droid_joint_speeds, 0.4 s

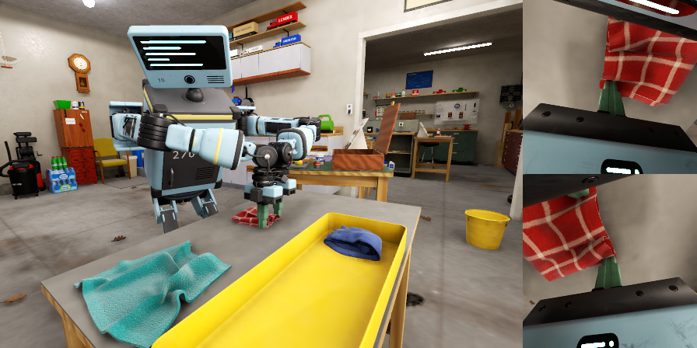R joints 121 -3 -104 64 91 -79 -43, 559 46 14, 2 -6 -100, 93 36 0, 0. L joints 120 35 -101 103 83 -74 -1, 511 140 15, 2 -6 -100, -94 -35 0, 0. Torso joints 297. Base. Camera 1165 -348 302, -83 54 -18, 55 84 -2

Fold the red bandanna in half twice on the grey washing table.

[0.00, 0.05, 0.00, 0.04, -0.02, 0.01, -0.01, 1.00, 0.00, 0.00, 0.00, 0.00, 0.00, 0.00, 0.00, 1.00, 0.000, 0.000, 0.000, 0.000]
